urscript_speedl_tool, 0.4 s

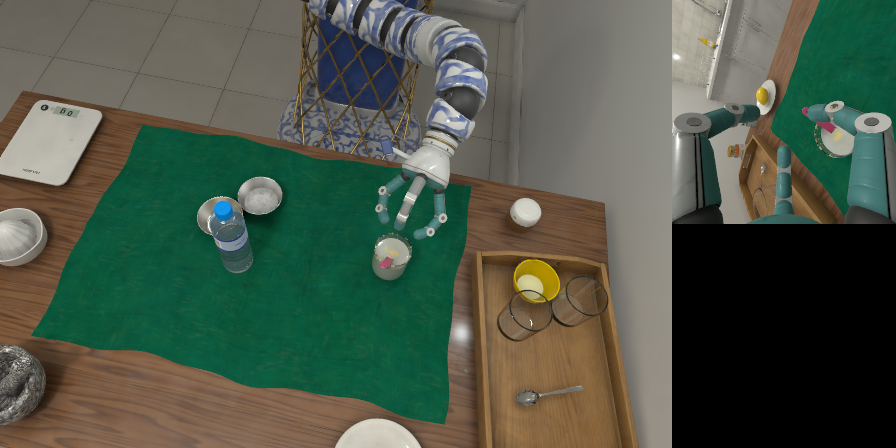R 152 796 429, -41 47 -78, 22 88 41, 60, tips 0 -38 140, 33 19 140, -33 19 140. Camera 986, 4 88 48, 100 -5 0

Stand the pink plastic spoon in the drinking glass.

speedl(in_tool([-0.002, -0.051, -0.074, 0.00, 0.00, 0.01]), a=5)
rq_move(147)
set_thumb([0.000, 0.000, 0.000])
set_index([0.000, 0.000, 0.000])
set_middle([0.000, 0.000, 0.000])
